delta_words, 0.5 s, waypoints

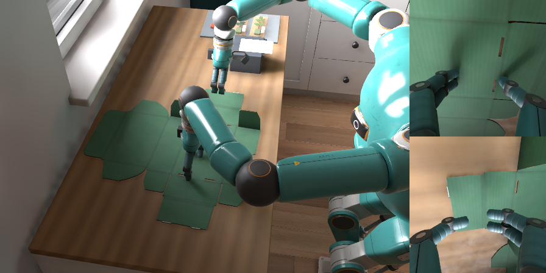R 41 897 1111, -4 99 -16, -23 -16 -96, 28, tips 0 -23 130, 12 22 131, -12 22 131. L -44 933 827, -4 100 2, -23 1 -97, 72, tips 0 47 145, 12 -41 145, -12 -44 146. Base. Camera 951, -1 71 71, 100 1 0

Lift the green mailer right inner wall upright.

R right 8 down 41 away 40 tipaway 0 open 1t500499500i500501500m500501500 L right 1 down 10 near 1 tipnear 1 open 2t500499500i500496501m500500500 B501501500
